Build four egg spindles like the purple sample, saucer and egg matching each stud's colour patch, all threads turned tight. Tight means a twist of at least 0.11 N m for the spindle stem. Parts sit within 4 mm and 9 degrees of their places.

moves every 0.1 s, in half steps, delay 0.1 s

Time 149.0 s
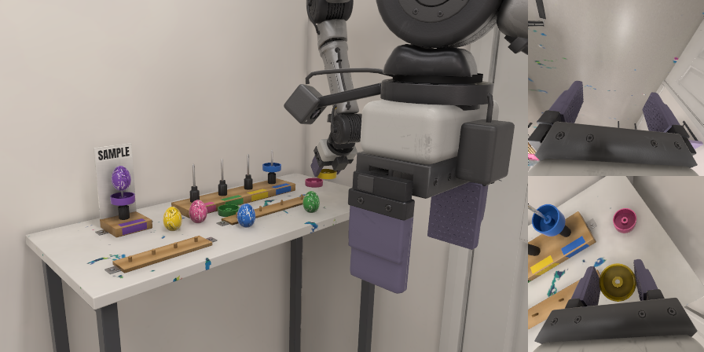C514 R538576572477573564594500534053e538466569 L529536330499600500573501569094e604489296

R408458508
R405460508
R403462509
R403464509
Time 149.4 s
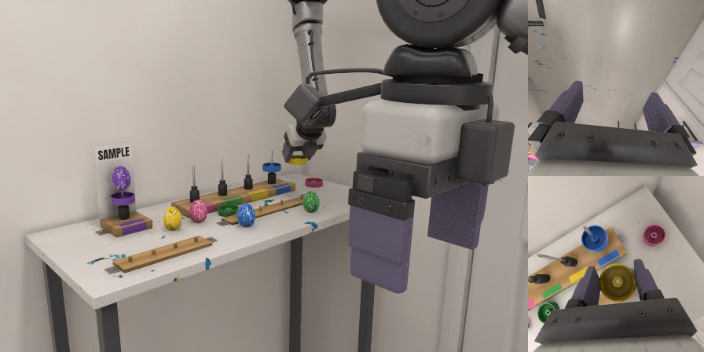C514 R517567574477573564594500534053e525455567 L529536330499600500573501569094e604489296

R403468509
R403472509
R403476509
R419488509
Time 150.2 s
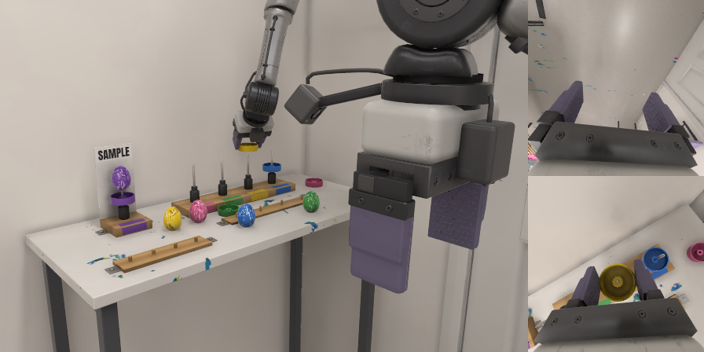C514 R488561577477573564594500534053e519450565 L529536330499600500573501569094e604489296

hold
R503500500
hold
R500504500
R500514500
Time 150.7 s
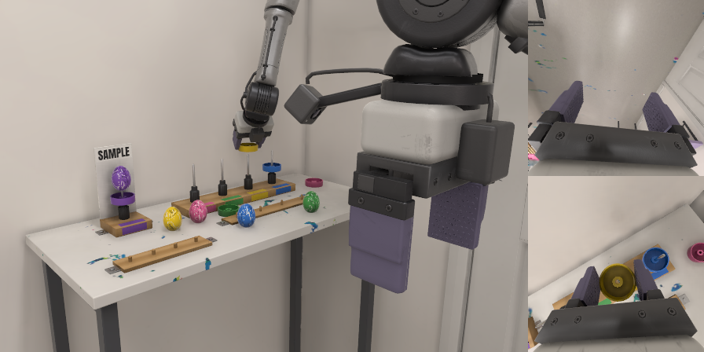C514 R488561577477573564594500535053e519450565 L529536330499600500573501569094e604489296

R501522499
R501522499
R500524500
R499534501
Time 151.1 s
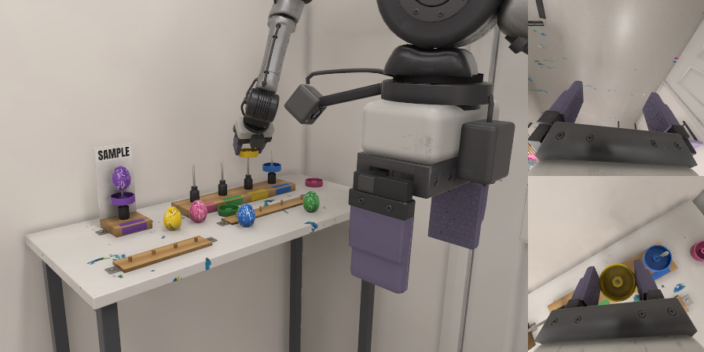C514 R488566577477573564594500535053e523456566 L529536330499600500573501569094e604489296

R500546500
R499552499
R500546500
R500534500
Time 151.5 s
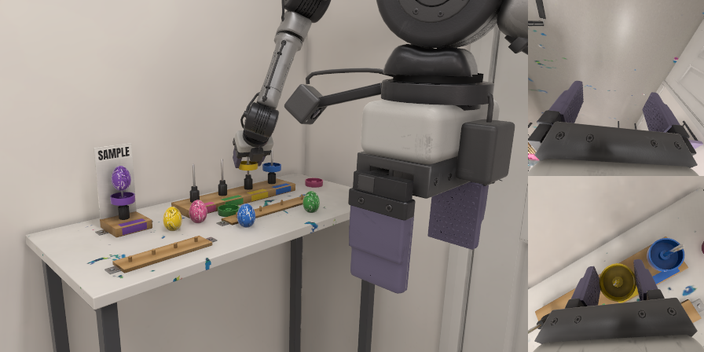C514 R488575577477573564594500534053e528466565 L529536330499600500573501569094e604489296

R500518500500500500514
R500506500
hold
hold
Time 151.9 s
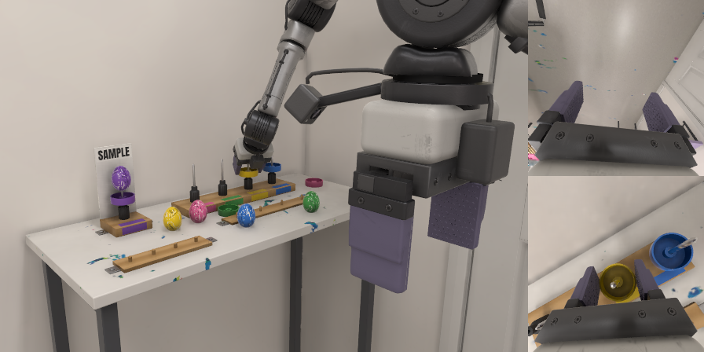C514 R488579577477573564594500534064e530472565 L529536330499600500573501569094e604489296

hold
hold
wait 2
R503494468497492500500
R505490431496482498496
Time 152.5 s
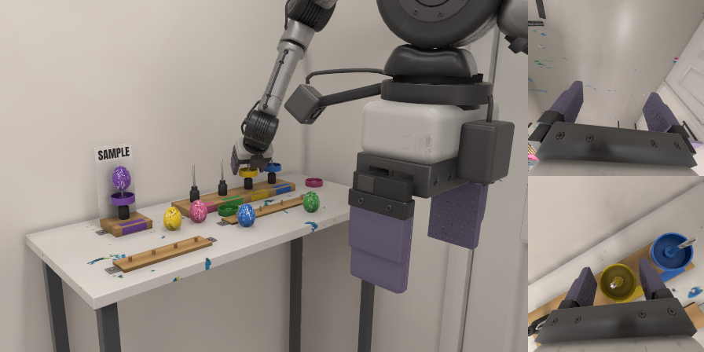C514 R488579577476573564594500535067e530471565 L529536330499600500573501569094e604489296

R503490408497476497500
R499492398497472497492
R498492391496470498500
R497492392497470500497
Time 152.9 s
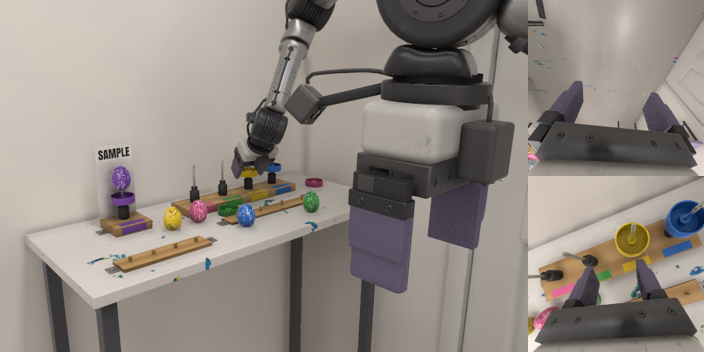C514 R489576553465575555584499554059e530472564 L529536330499600500573501569094e604489296

R497494392499470501500
R497498392500470500500
R495500394501470501500
R495504396501470501500
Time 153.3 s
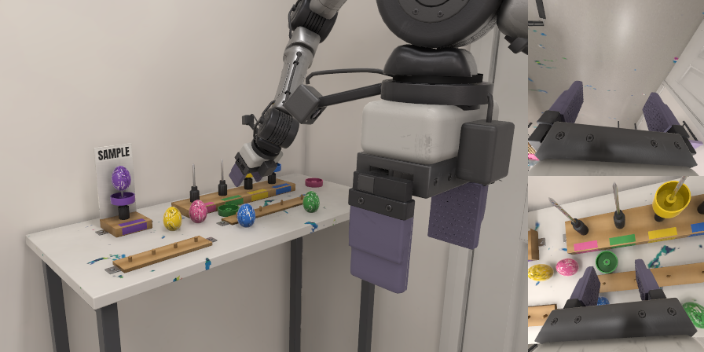C514 R488575530453575546570500572056e531481561 L529536330499600500573501569094e604489296

R497512413500474503500
R497518438500480503500
R497512467501490501500
R499504490
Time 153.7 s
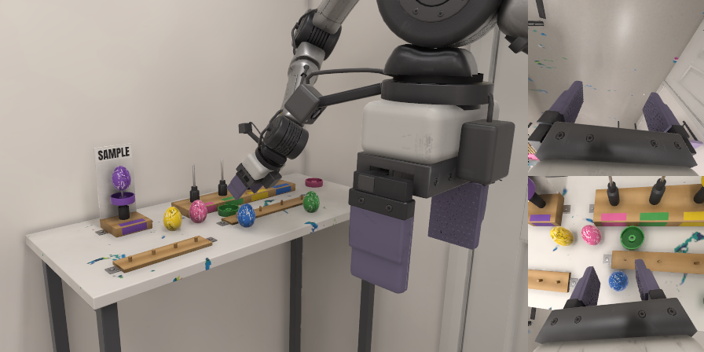C514 R487578516446574539559500581056e533489557 L529536330499600500573501569094e604489296

hold
hold
hold
hold
R499526501
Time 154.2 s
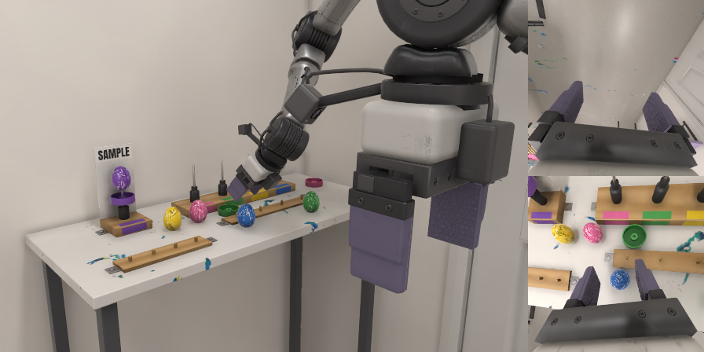C514 R487578516446574539559500581056e533490556 L529536330499600500573501569094e604489296

R499552501
R501560499500498500500
R501552499500498500495
R500542500
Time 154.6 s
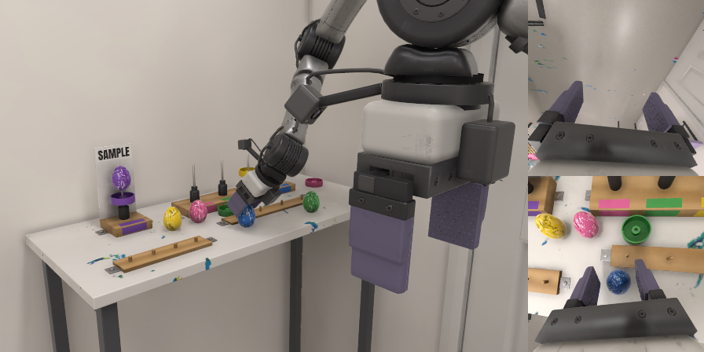C514 R487589516445574539558500582056e536498551 L529536330499600500573501569094e604489296

R500530500
R500516500
hold
hold
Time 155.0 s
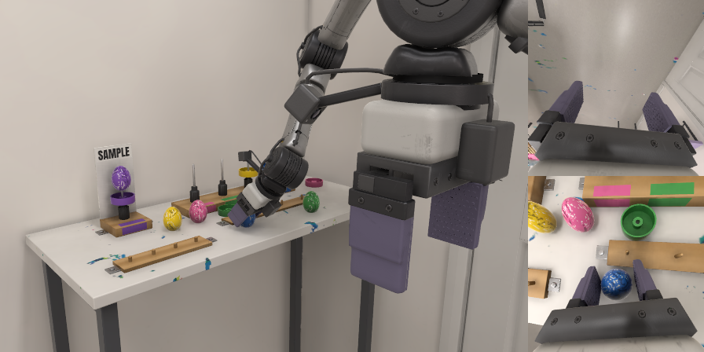C514 R487594516445574539558500582051e536501549 L529536330499600500573501569094e604489296

R500498500500500500486
hold
R500500500
hold
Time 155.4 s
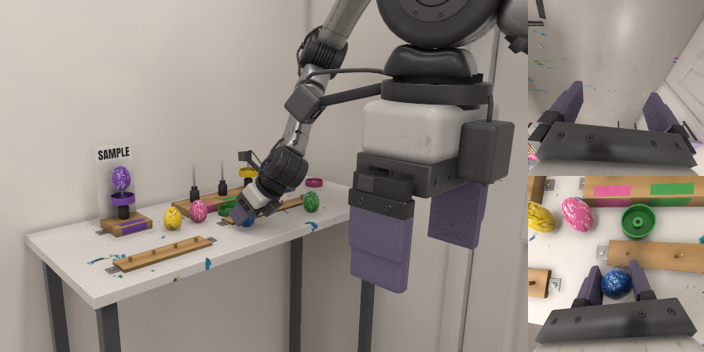C514 R487594516445574539558500582042e536501549 L529536330499600500573501569094e604489296

R500500500500500500494
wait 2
R504474510
R506450524
R510442559500502500500
R516446586
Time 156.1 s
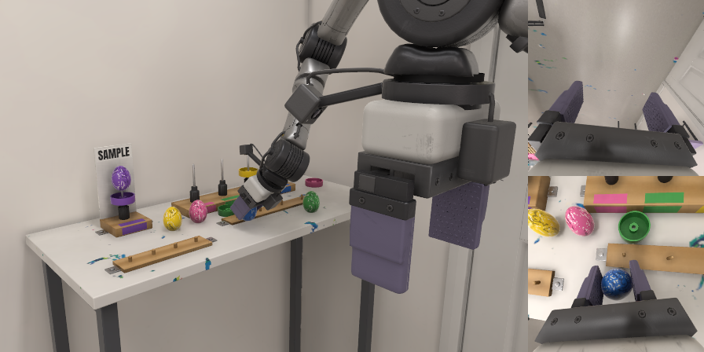C514 R488587519445574539558500581042e535492556 L529536330499600500573501569094e604489296

R521450597
R519454599
R521456600
R522458602500502500500
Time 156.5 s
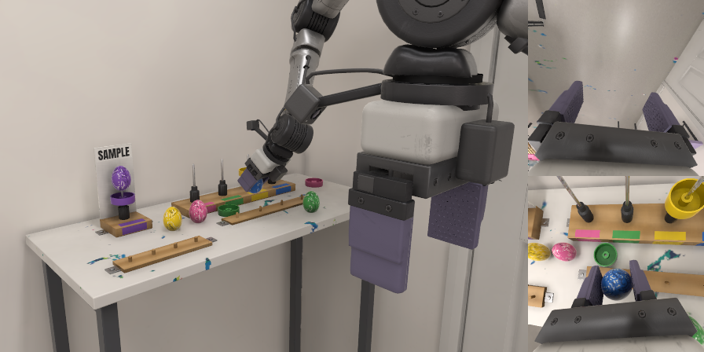C514 R492576540446574539558500581042e530470565 L529536330499600500573501569094e604489296

R522458602
R520460603
R522462604
R522464604
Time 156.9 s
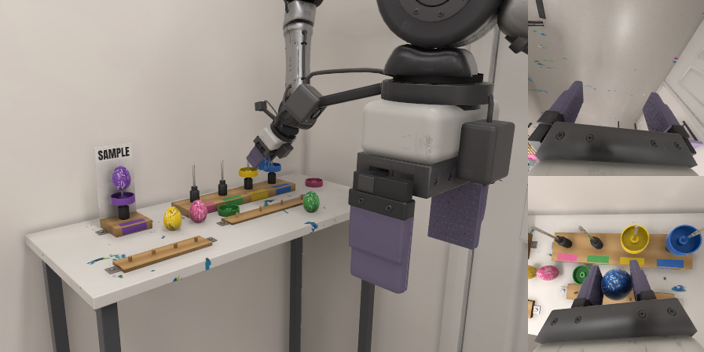C514 R496568560446574539559500581042e524456566 L529536330499600500573501569094e604489296

R522466604501502501500
R522470602
R520482587501502499500
R514494566
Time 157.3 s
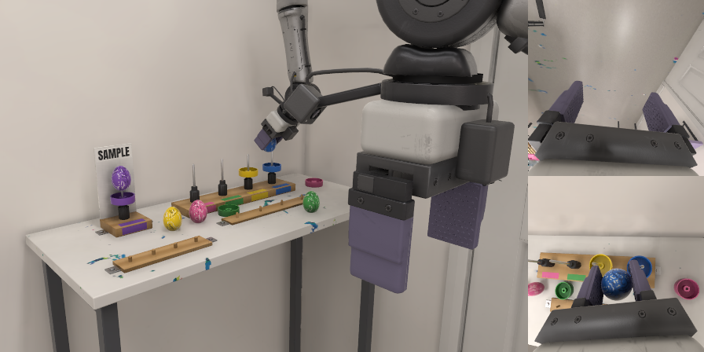C514 R502560585446574540559500580042e517445564 L529536330499600500573501569094e604489296

R508500536500502500500
hold
R500500500
hold
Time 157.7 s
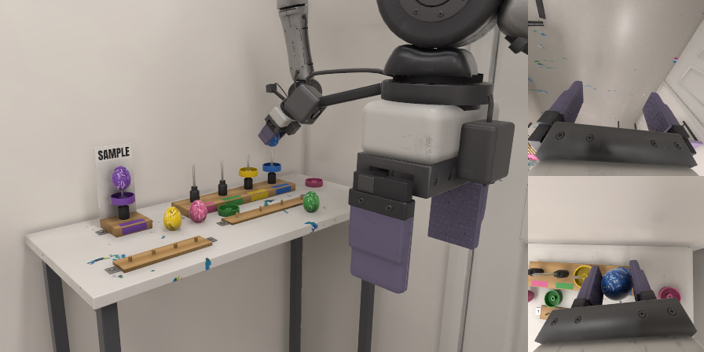C514 R503560591446574540560500580042e518445565 L529536330499600500573501569094e604489296

hold
R500510500
R500518500
R501520499
R500520500
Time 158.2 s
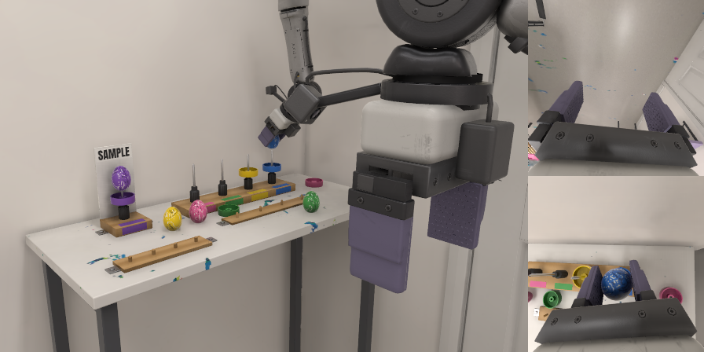C514 R503563591446574540560500580042e520448566 L529536330499600500573501569094e604489296

R499526499
R500530500
R500526500
R500520500500500500513
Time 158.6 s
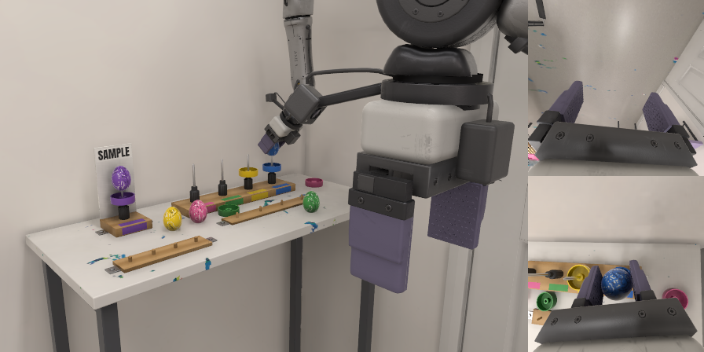C514 R503568591446574541560500580042e524453567 L529536330499600500573501569094e604489296

R501512499
hold
hold
hold
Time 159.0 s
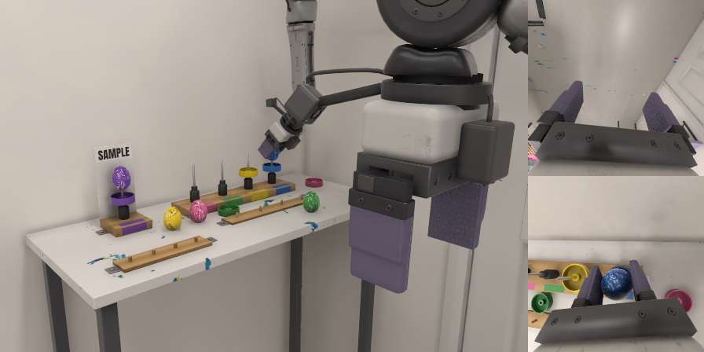C514 R503570591446574540560500580042e526455567 L529536330499600500573501569094e604489296

hold
hold
hold
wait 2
R522490483
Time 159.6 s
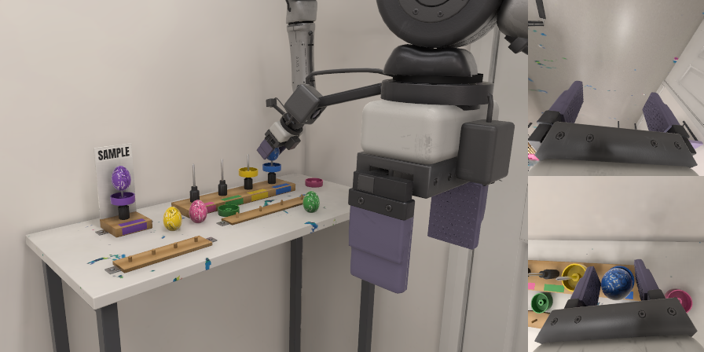C514 R503571591446574540560500580055e526455567 L529536330499600500573501569094e604489296

R548482467500502500500
R572484475500510500500
R582494498501522499510
R583508530503532500500
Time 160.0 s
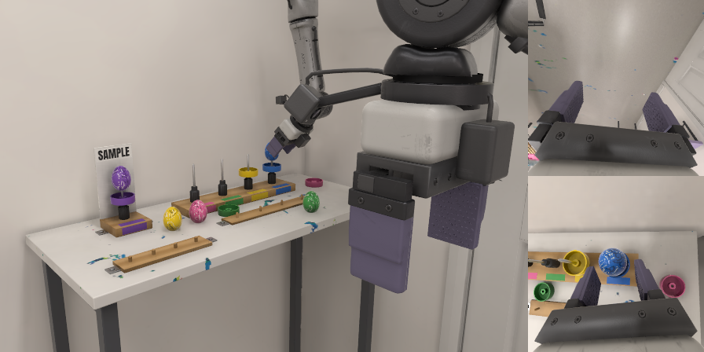C514 R515568587449574543565500576055e525453567 L529536330499600500573501569094e604489296

R579522555504540502514
R574530570506542503500
R567536568507540505500
R553538555505534506500
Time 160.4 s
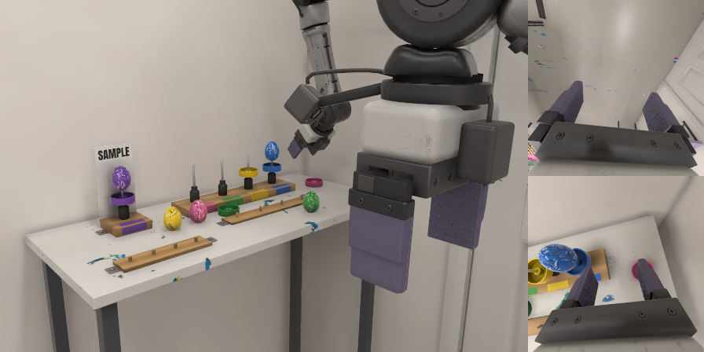C514 R531572599462572559584499555069e534461569 L529536330499600500573501569094e604489296

R535538536505526506500
R516522518506516503500
hold
R497500500500500500500
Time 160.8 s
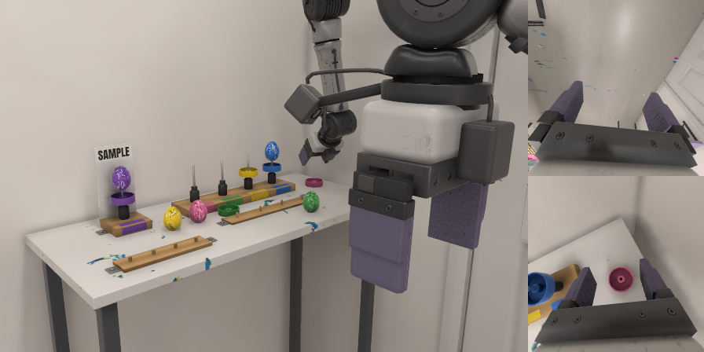C514 R538579605470568567592500540069e540466569 L529536329499600500573501569094e604489296

hold
hold
R500528503
R498554504
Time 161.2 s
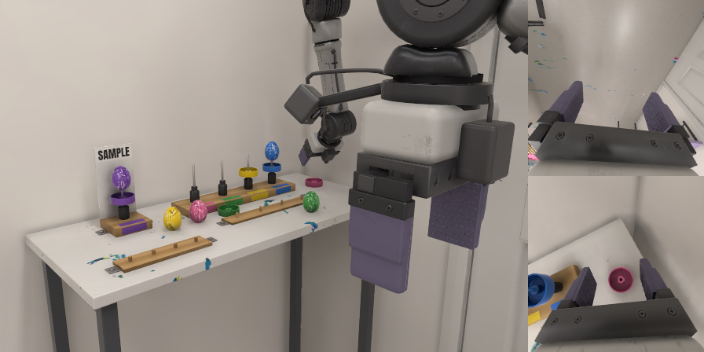C514 R538579605470568567591500541069e541468569 L529536330499600500573501569094e604489296

R501560501
R500552500500500500494
R499540501
R500530500
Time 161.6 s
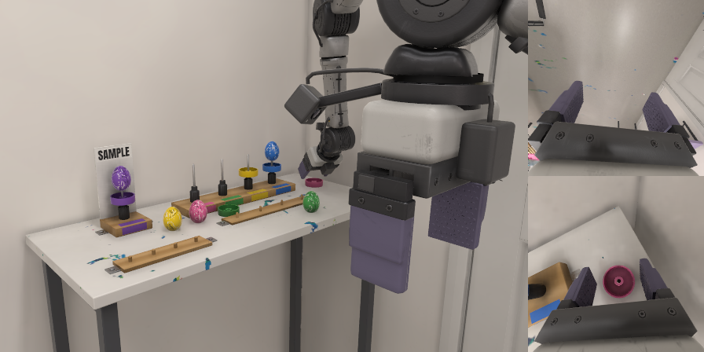C514 R538590606470568567591500541069e547478566 L529536330499600500573501569094e604489296

R501516499
hold
hold
R499498501500500500486
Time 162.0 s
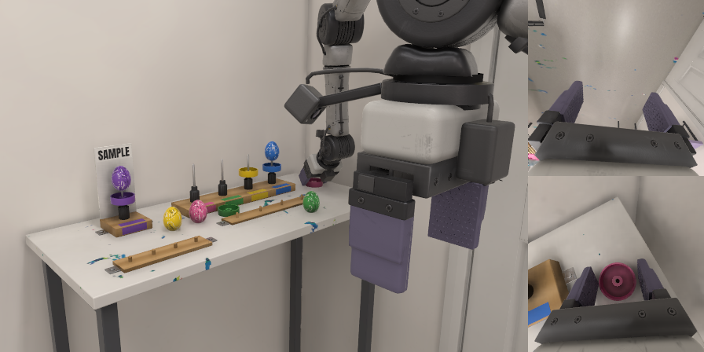C514 R538594606470568567591500541063e549482565 L529536330499600500573501569094e604489296

hold
R500500500
hold
hold
hold
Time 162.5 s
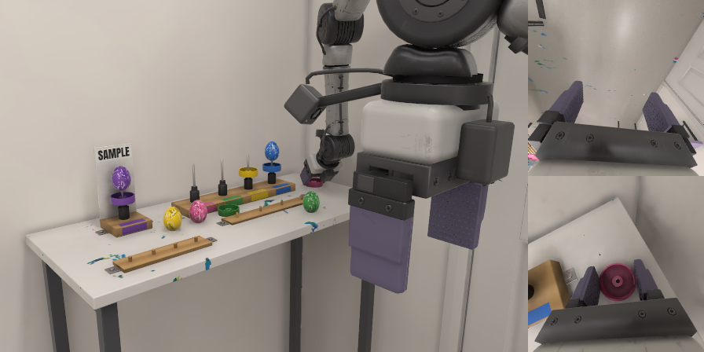C514 R538594606470568567591500541053e549482565 L529536330499600500573501569094e604489296

R500472500
R500444500
R493422501
R489412497
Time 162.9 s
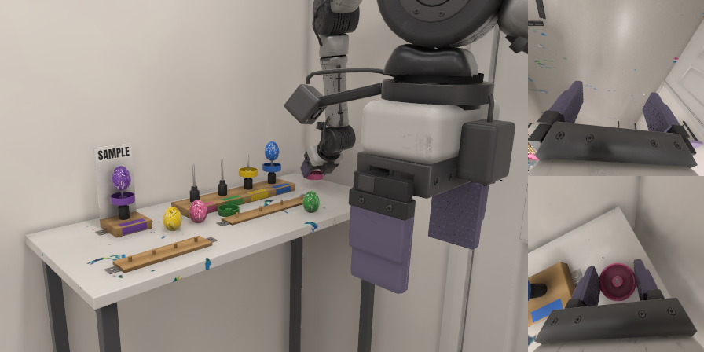C514 R537584606470568567591500541053e543471568 L529536330499600500573501569094e604489296

R478406485
R466404477500498500500
R451412466
R437422457
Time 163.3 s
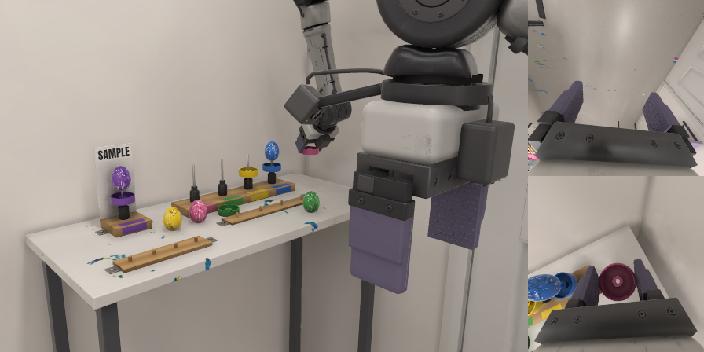C514 R532566602470568566591500541053e531457569 L529536330499600500573501569094e604489296

R427438450
R418450445
R414464441
R411474438500498500500
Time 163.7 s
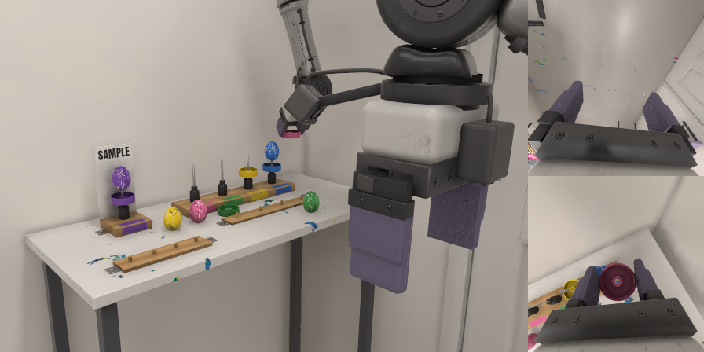C514 R514553589470568566591500541053e513441562 L529536330499600500573501569094e604489296

R411484438
R410490436
R410496436
R411502438500498500500
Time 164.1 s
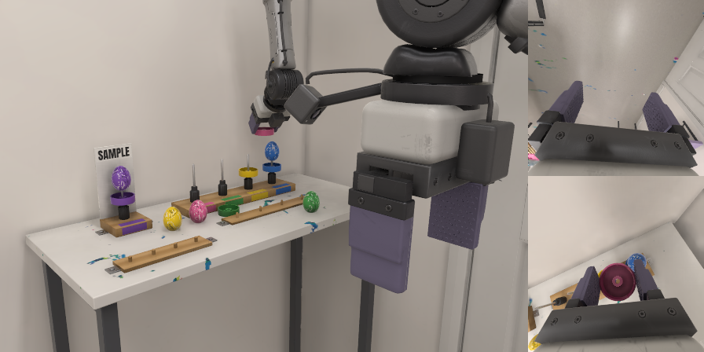C514 R495550575470568566591500542053e511438561 L529536330499600500573501569094e604489296

R411508438
R410512436
R410516436
R413520436
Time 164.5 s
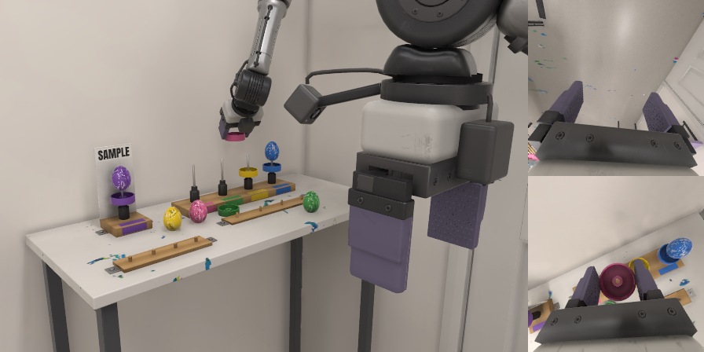C514 R475552562470568566591499542053e519453565 L529536330499600500573501569094e604489296

R414526438e537624488
R417530441
R430532450500496503500
R449534462
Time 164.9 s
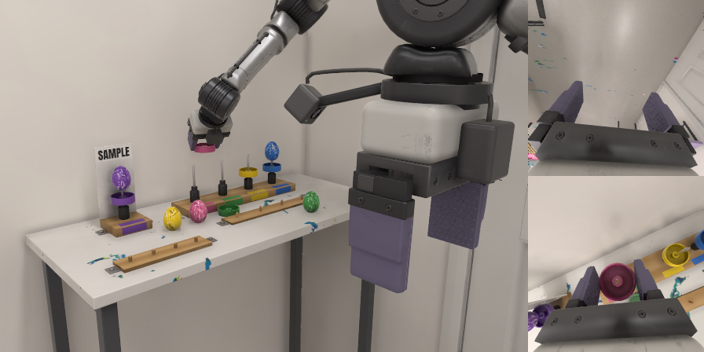C514 R459557551469569566591500542053e524473562 L529536330499600500573501569094e604489296

R474522480
hold
hold
hold
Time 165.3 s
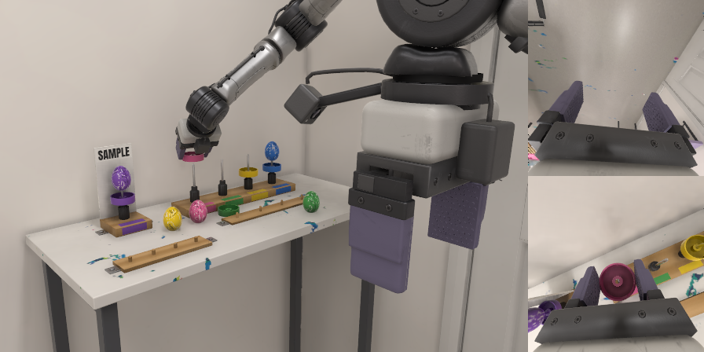C514 R454561547468568566590500544053e523483556 L529536330499600500573501569094e604489296

R500500500
hold
R499504501
R499514501
R500520500
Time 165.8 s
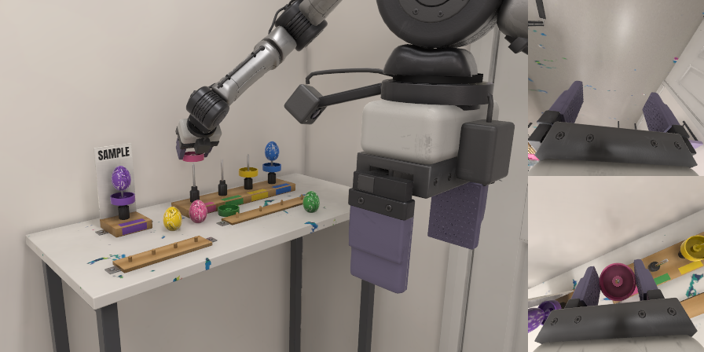C514 R454562547468568566590500544053e523484556 L529536330499600500573501569094e604489296

R501520499
R500526500
R499536499
R501546499
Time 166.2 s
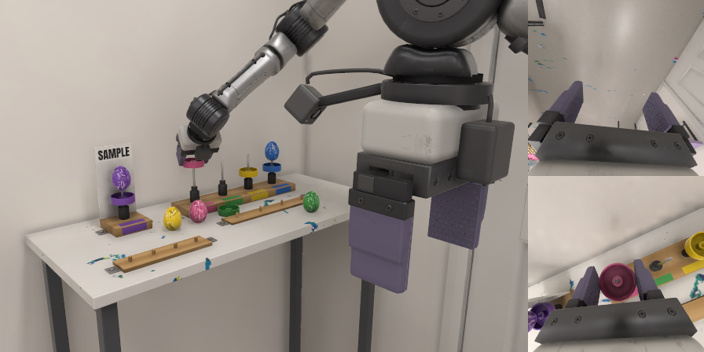C514 R454567547468568566590500544053e524488553 L529536330499600500573501569094e604489296

R500552500
R500546500
R501532499
R500518500500500500513
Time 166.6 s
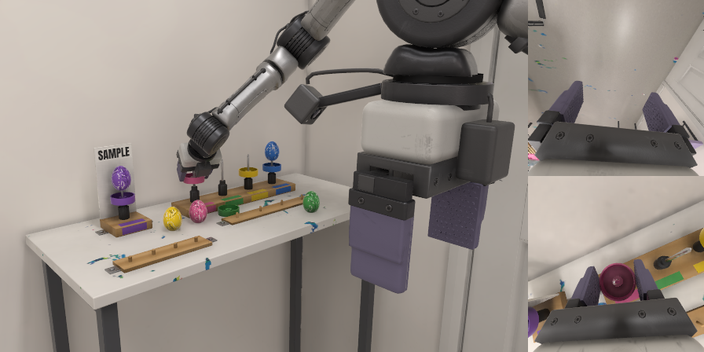C514 R454576547468568566590500544053e524494549 L529536329499600500573501569094e604489296

hold
hold
hold
hold
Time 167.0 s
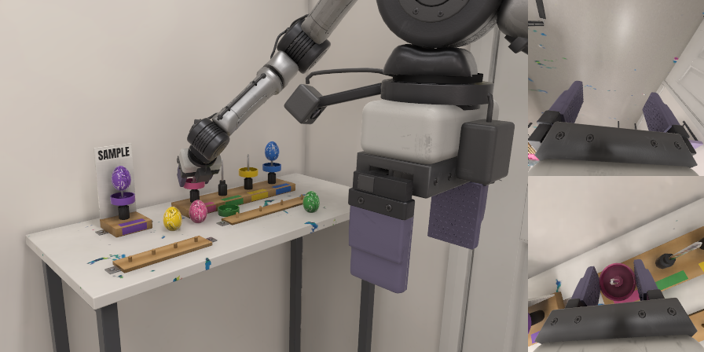C514 R454579547468568566590500544059e525496548 L529536330499600500573501569094e604489296

hold
hold
hold
R523486487497486497500
R550476471496472496500
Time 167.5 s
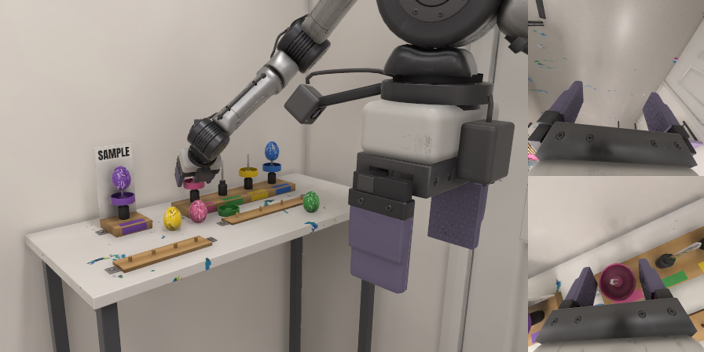C514 R455578546467569565590500544066e525494550 L529536329499600500573501569094e604489296

R577482468496462496503
R588496469496456496500
R576514477497460497500
R550526484499468501500
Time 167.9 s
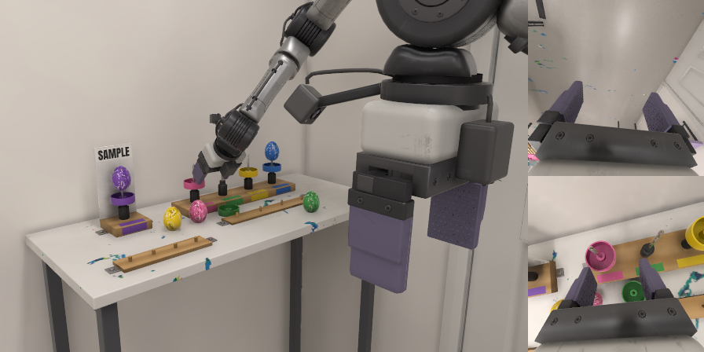C514 R471575540453572551573499568069e531483559 L529536330499600500573501569094e604489296

R526522490499482501500
hold
hold
hold
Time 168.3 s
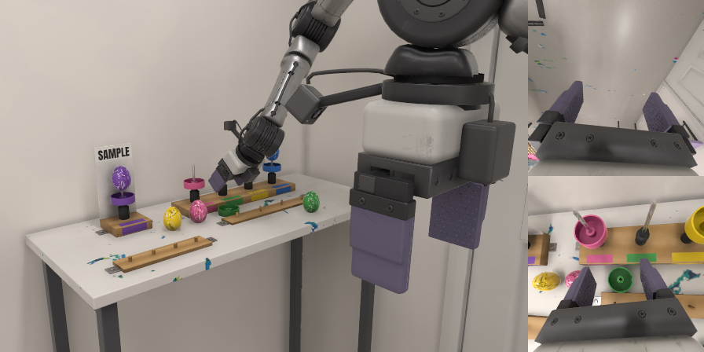C514 R476579538447572545565500576069e532484560 L529536330499600500573501569094e604489296

R500526500
R499554501
R500562497
R500552497500500500494
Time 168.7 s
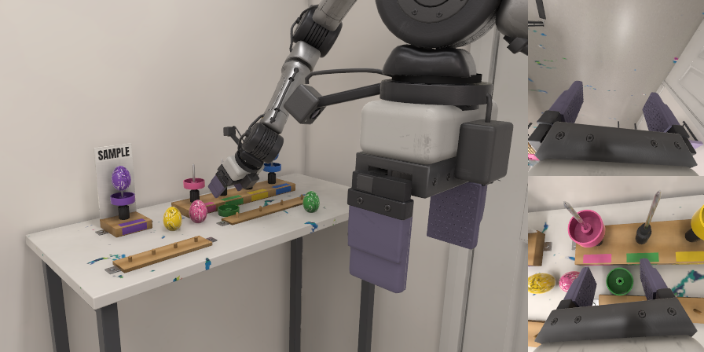C514 R476586539447572545565500576069e535491556 L529536330499600500573501569094e604489296

R500540500
R500528500
R500514500
R500504500
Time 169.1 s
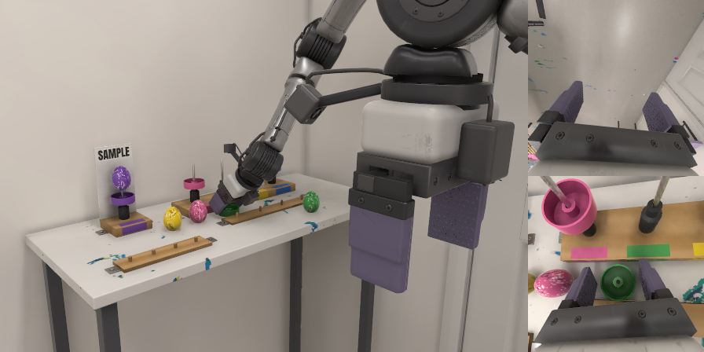C514 R476594538447572545565500576063e536496552 L529536330499600500573501569094e604489296

hold
R500500500500500500486
hold
hold
